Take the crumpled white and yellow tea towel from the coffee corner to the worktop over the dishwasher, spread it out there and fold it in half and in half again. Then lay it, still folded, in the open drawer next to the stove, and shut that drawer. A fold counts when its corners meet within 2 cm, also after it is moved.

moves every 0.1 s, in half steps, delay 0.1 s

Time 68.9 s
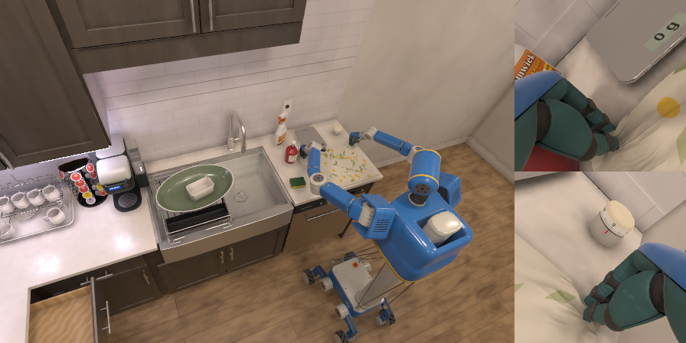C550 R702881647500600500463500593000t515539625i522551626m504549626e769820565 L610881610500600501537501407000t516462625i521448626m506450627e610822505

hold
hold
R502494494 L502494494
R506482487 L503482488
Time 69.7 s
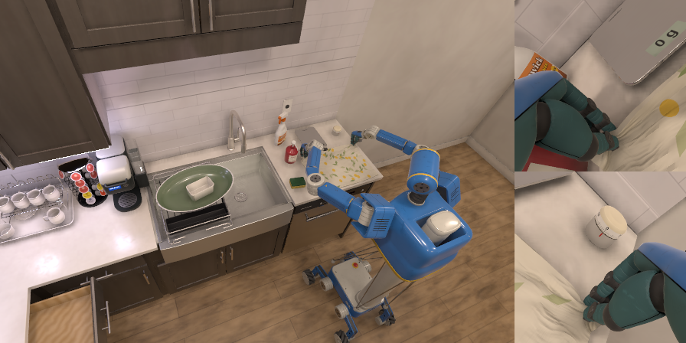C550 R704875644500600500463500593000t515539625i522551626m504549626e775818565 L610875607500600500537500407000t516462625i522448626m504452626e605820502

R504480491 L500482488
hold
hold
hold
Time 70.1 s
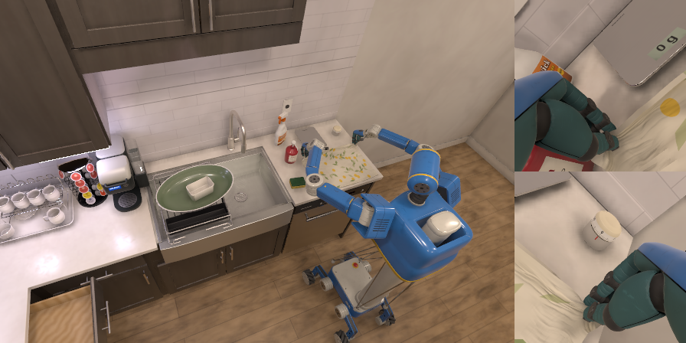C550 R705872642500600500463500593000t515539625i522551626m504549626e777816565 L611872606500600500537500407000t517462625i522448626m504452626e603819500

hold
hold
hold
hold
hold
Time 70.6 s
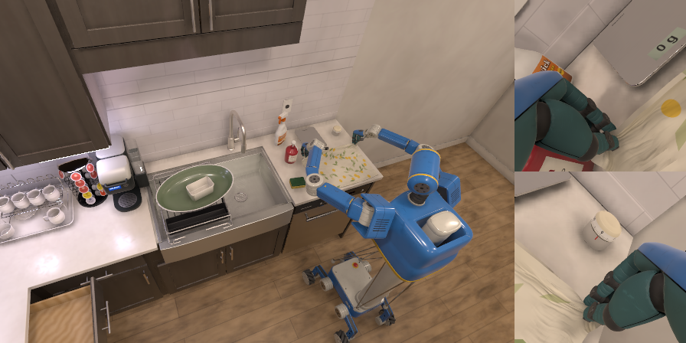C550 R705872642500600500463500593000t515539625i522551626m504549626e777816565 L611872606500600500537500407000t517462625i522448626m504452626e603819500

hold
R507484483502500501500 L507486483501500498500
R513470466 L512472467504500498500
R522454448502500504500 L518456447504500498500
R526446435503500507500 L525446433507500497500
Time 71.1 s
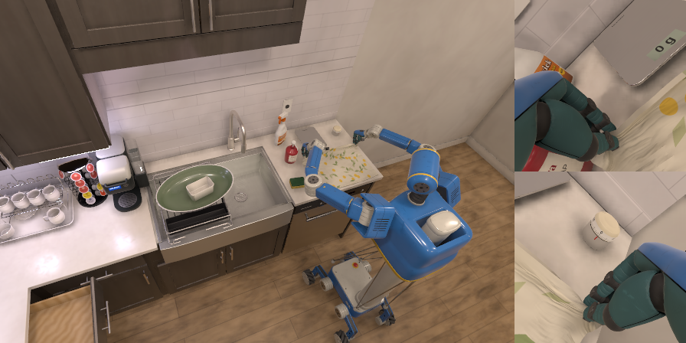C550 R706870640499600500463499593000t515539625i522551626m504549626e781815564 L612870603500600501537501407000t517462625i522448626m504452626e601818497

R531442427502500508500 L528442425507500497500e456480447
R532444423502500508500e572468473 L530444422507500497500e458478444
R532456418504498508500t505539478e571470468 L530454417508502496500e462486442
R533468414506498509500e570476462 L533470414509502497500e463492435
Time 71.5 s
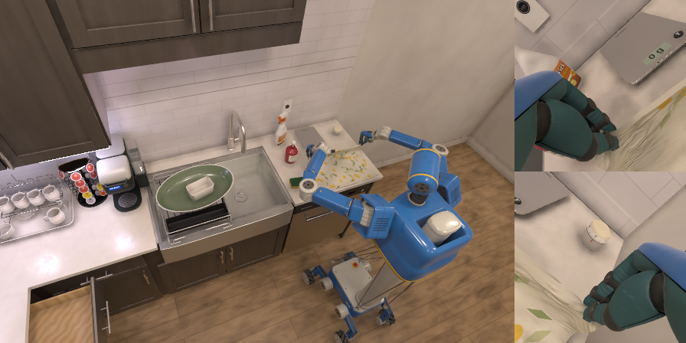C550 R711859626494600502464496593000t515540625i522551626m504549626e796810559 L617859590502600506537505407000t517462625i522448626m504452626e591815486

R535488410505500510500e572482456 L532488411509500497500t504461479
R536504409505500510500 L534504408509500497500
R535520413506498509500 L535522410511502498500
R534532415506498509500 L533534414511502498500
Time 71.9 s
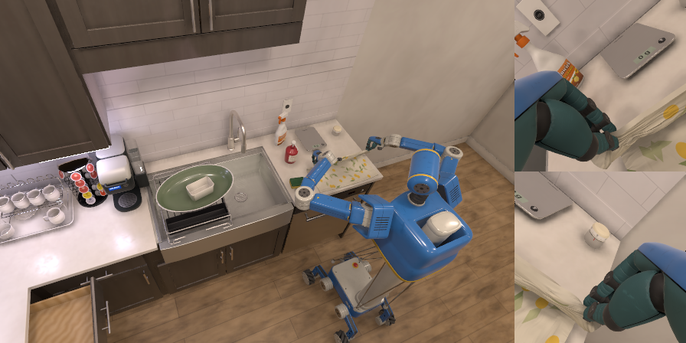C550 R718856609488599507464489593000t515540625i522551626m504549626e811806550 L624856572504599513537511408000t517462625i522448626m504452626e584814472

R531540420506500509500 L531538420511500498500
R529540426507500507500 L528538425511500498500
R523530439506498506500 L523530439508500498500
R517520456504498505500 L517522456506502499500e498506470
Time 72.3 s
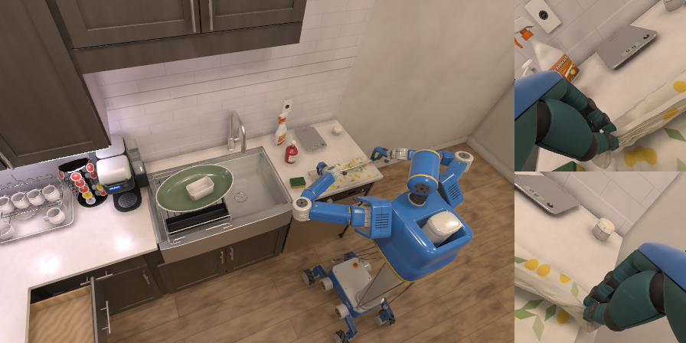C550 R724864593482598512464482591000t515540625i522551626m504549626e821805541 L630863556505597522536519409000t517462625i522448626m504452626e581819459

R509510475 L508510477
hold
hold
hold
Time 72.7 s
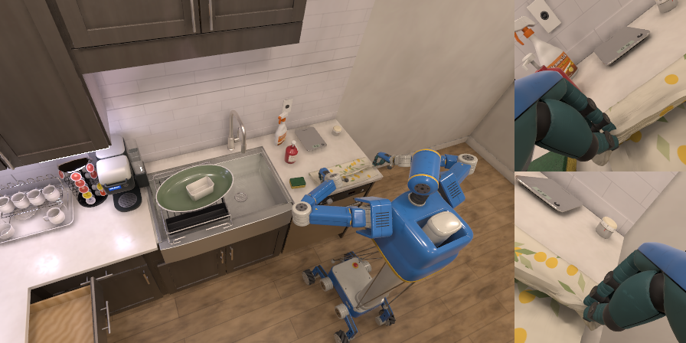C550 R726867587479597514464479591000t515540625i522551626m504549626e824805537 L632866551506597525535521409000t517462625i522448626m504452626e581820454

hold
hold
hold
R505508489 L503508488
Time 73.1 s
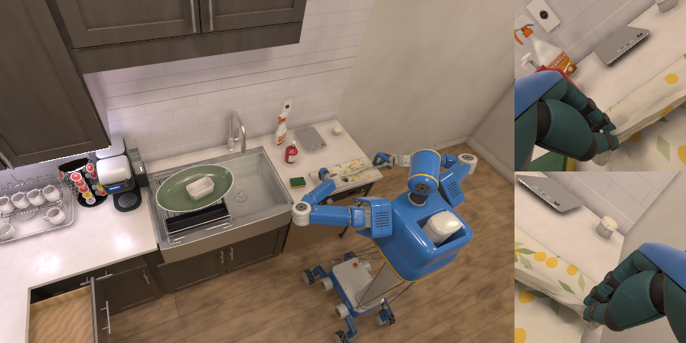C550 R726867587480597514464479591000t515540625i522551626m504549626e824805537 L632867551506597524535521409000t517462625i522448626m504452626e581820454

R509518479 L505518477
R513524470 L506524468
R515524467 L506524466
R515524467 L507526464
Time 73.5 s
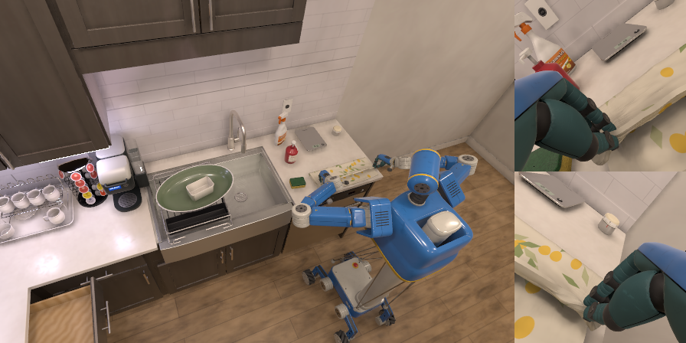C550 R728870584480597514464479591000t515540625i522551626m504549626e825806536 L633870548506597524535521409000t517462625i522448626m504452626e581821452

R514526468 L508526467
R513524473 L507524471
R511520476 L506520473
R508510484
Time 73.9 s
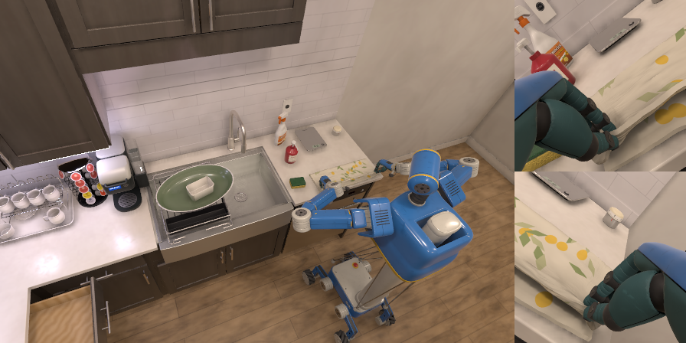C550 R730876579479597514464479591000t515540625i522551626m504549626e827807533 L634875541506597524535521409000t517462625i522448626m504452626e581824447

L501502491
hold
hold
hold
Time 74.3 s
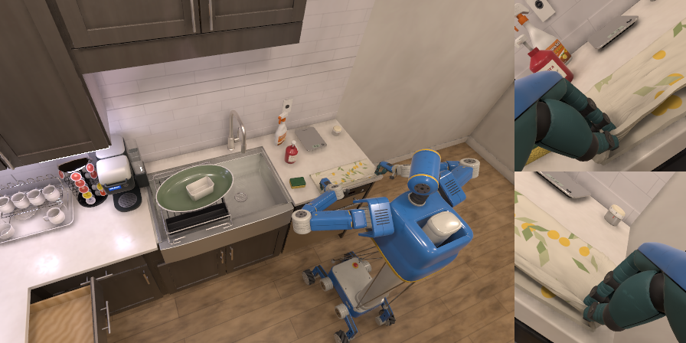C550 R731877577479597514464479591000t515540625i522551626m504549626e828808532 L635877539506597524535521409000t517462625i522448626m504452626e581825446

R495480511498500499500 L495480511
R490462527 L491462525498500499500
R482442546497500498500 L483442544496500499500
R477432557497500498500 L478432555496500499500
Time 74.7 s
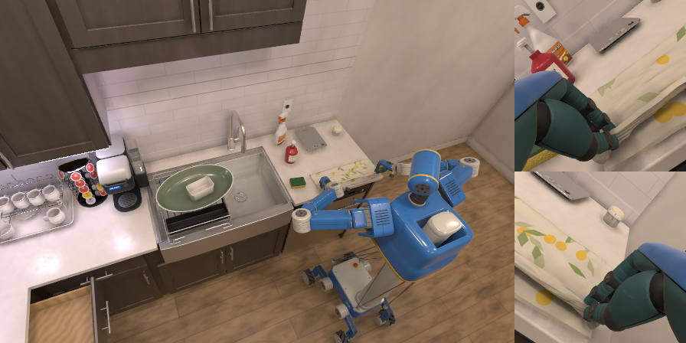C550 R730874579480597513464480591000t515540625i522551626m504549626e827806533 L634874542506597524536520409000t517462625i522448626m504452626e581823448

R471428570497500498500 L474428569496500499500e498460551
R468436577497500498500 L471436577496498499500e502464559
R466448581496502495500e455502550 L470446583494498501500
R466458581497502493500 L470456583493500503500
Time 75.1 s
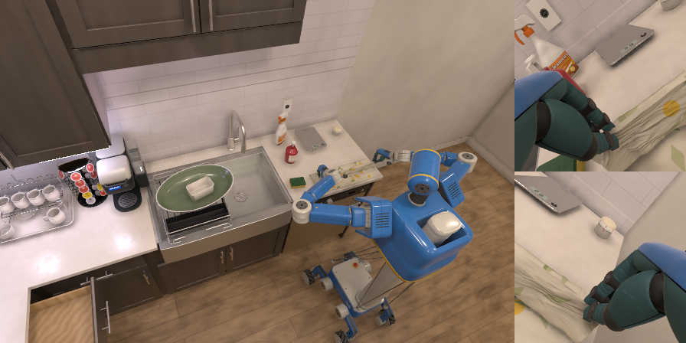C550 R725861592482598510463483592000t515540625i522551626m504549626e822803540 L629861555506598520536517408000t517462625i522448626m504452626e581816457

R472466568 L474468569
R480478549499500497500 L481478547499500502500
R491484525 L490484522
L497490505
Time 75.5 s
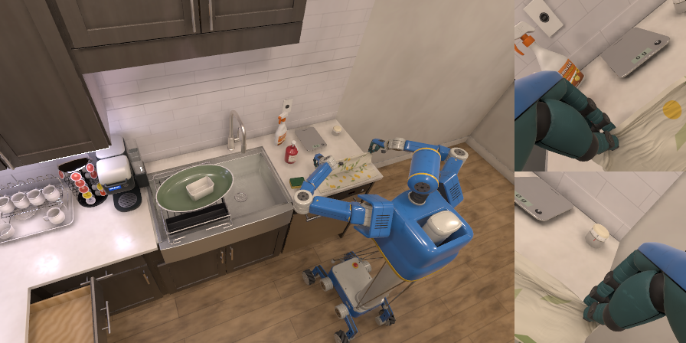C550 R719855607485599508464487592000t515540625i522551626m504549626e814805548 L624855569505598517536514408000t517462625i522448626m504452626e583813468

hold
L501496496500500500500
hold
hold
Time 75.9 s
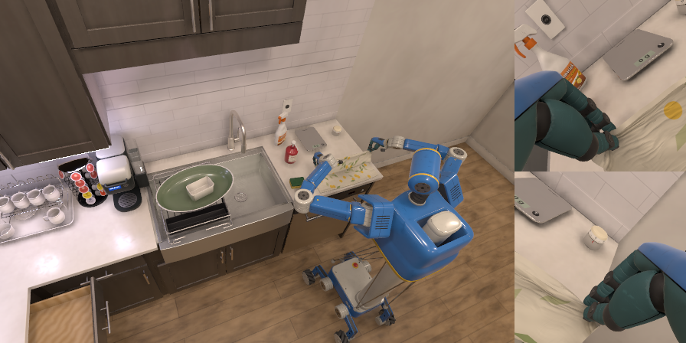C550 R719854608485599509464486592000t515540625i522551626m504549626e813805549 L623854570505598517536514408000t517462625i522448626m504452626e583813469

hold
hold
hold
hold
hold
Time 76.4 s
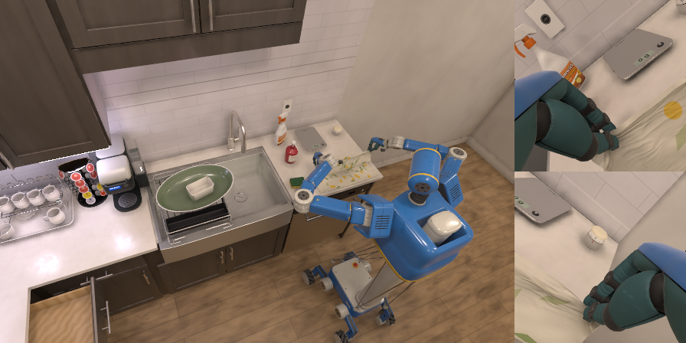C550 R719854608485599509464486592000t515540625i522551626m504549626e813805549 L624854570505598517536514408000t517462625i522448626m504452626e583813469

R507508483502500501500 L505508482502500501500
R514520464503500502500 L512520463504500501500
R523532443506500506500 L520532444507500500500
R527538434506498506500 L525538433508500498500
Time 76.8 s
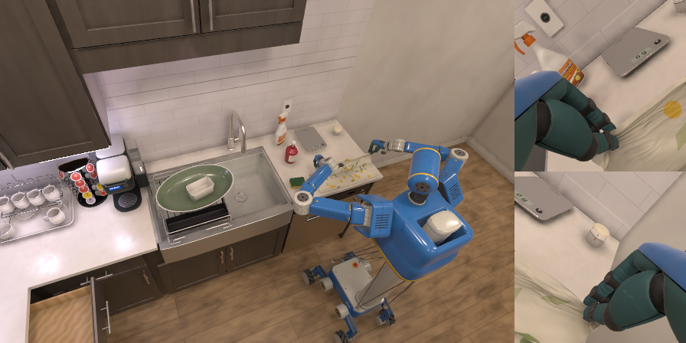C550 R720857604484598510464485592000t515540625i522551626m504549626e815805547 L625857566505598519536516408000t517462625i522448626m504452626e583814466

R526542431506498506500 L526542431508500498500
R524542437 L524544434506500499500
R520540448502500504500e524502475 L520542448504502501500
R516538458 L516538458
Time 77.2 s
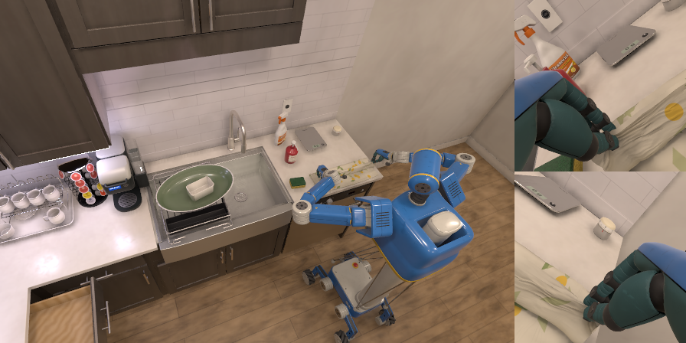C550 R725866591480597513464480591000t515540625i522551626m504549626e822806539 L630866553505597524536520409000t517462625i522448626m504452626e581819456

R514538464 L514538464e500518478
R513536466 L511536464e502512482
R514534468 L512534467
R510528473 L510528473
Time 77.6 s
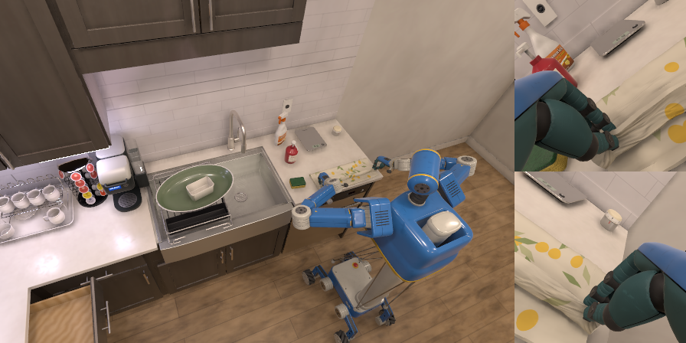C550 R728874584479597513464480591000t515540625i522551626m504549626e825808536 L633874546505597524535521409000t517462625i522448626m504452626e581823451

R507516483 L507516483
hold
hold
hold
hold
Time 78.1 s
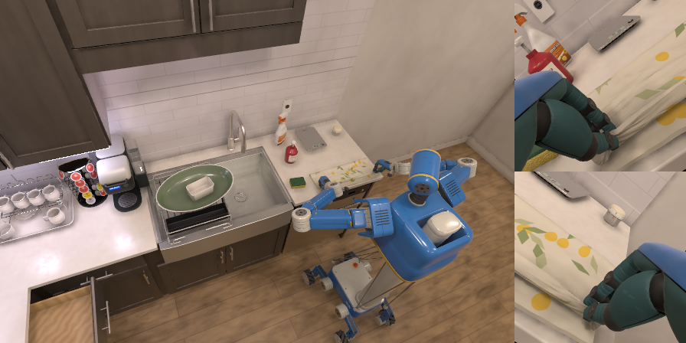C550 R729877581479597513464480591000t515540625i522551626m504549626e826809534 L634877543505597524535521409000t517462625i522448626m504452626e582825449

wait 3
R504500493 L503500492
R506502487 L504502486
hold
hold
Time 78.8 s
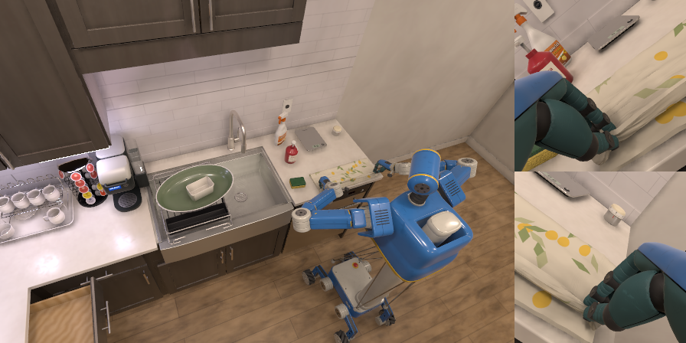C550 R730878580479597513464480591000t515540625i522551626m504549626e826809534 L634877542505597524535521409000t517462625i522448626m504452626e582825448

hold
R501498498
hold
Rt505535481i496476487m501488492 Lt503466482i497523488m502511493
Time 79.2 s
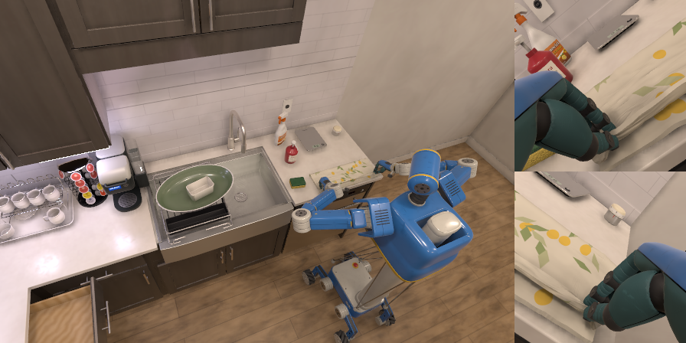C550 R730878580480597513464480591000t515540625i522551626m504549626e827809534 L634878542505597524535521409000t517462625i522448626m504452626e582825448

Rt502515492i499496497m500502497 Lt501485492i499505496m501497497
Rt500491499i499513500m500517500 Lt499508499i499488500m500482500
Rt500482500i499519499m499520499 Lt498517500i499482500m501478500
Rt500478501i499520499m500520500 Lt498521501i499481499m501479500
